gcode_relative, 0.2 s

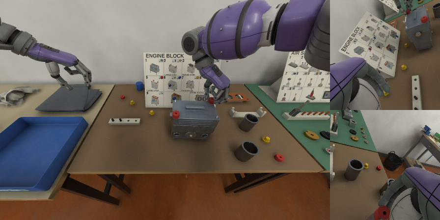R 534 -194 979, 0 -3 -100, -63 -78 2, 20, tips 13 28 124, 23 63 125, 6 64 125, -10 43 56. L 536 323 1042, 0 0 -100, -50 86 0, 38, tips 15 -21 124, 23 -73 126, 7 -74 125, -10 -40 66. Base. Head 0 45. Camera 182 1 1263, 71 0 -71, 0 -100 0

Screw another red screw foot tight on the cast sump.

T1 G91 G1 X0.0 Y0.0 Z0.0 A0.0 B-0.2 C0.5 S4.6
T1 M100 (thumb) -1.4 -4.8 1.5
T1 M100 (index) 0.4 2.4 0.5
